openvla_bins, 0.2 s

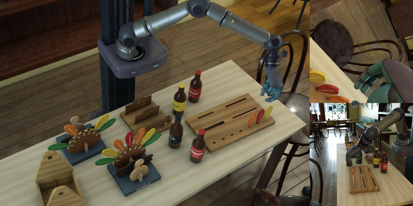R 490 -30 1717, -40 73 55, 53 68 -51, 20, tips 15 30 125, 24 64 125, 6 65 126, -10 40 66, -21 39 60. Base. Camera 1401, 5 -68 -73

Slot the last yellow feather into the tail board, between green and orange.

144 139 147 125 131 130 53 128 128 128 128 128 128 128 128 128 128 128 128 128 128 128 128 128 128
